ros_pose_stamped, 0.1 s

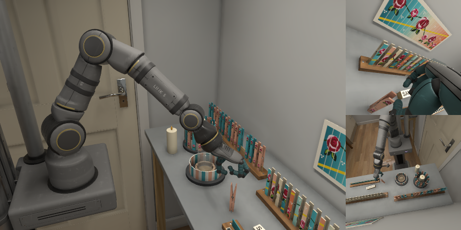R 505 -188 126, 8 0 -100, 73 -68 6, 16, tips 14 19 91, 14 59 92, 5 37 62. Base. Camera 155 -752 634, 27 86 -43, 95 -31 -2
pose: {position: {x: 0.5053, y: -0.1877, z: 0.1265}, orientation: {x: 0.917, y: 0.398, z: 0.036, w: 0.015}}
gripper: {position: 0.0161}
thumb: {thumb_x: 0.0137, thumb_y: 0.0194, thumb_z: 0.0907}
index: {index_x: 0.0142, index_y: 0.0595, index_z: 0.0919}
middle: {middle_x: 0.0050, middle_y: 0.0367, middle_z: 0.0623}
base: {forward: 0.0000, left: 0.0000, turn_left: 0.000}

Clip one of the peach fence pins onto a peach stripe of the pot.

pose: {position: {x: 0.5095, y: -0.1914, z: 0.1265}, orientation: {x: 0.890, y: 0.456, z: 0.002, w: 0.001}}
thumb: {thumb_x: 0.0137, thumb_y: 0.0192, thumb_z: 0.0908}
index: {index_x: 0.0138, index_y: 0.0596, index_z: 0.0918}
middle: {middle_x: 0.0046, middle_y: 0.0368, middle_z: 0.0620}
base: {forward: -0.0001, left: 0.0001, turn_left: 0.000}
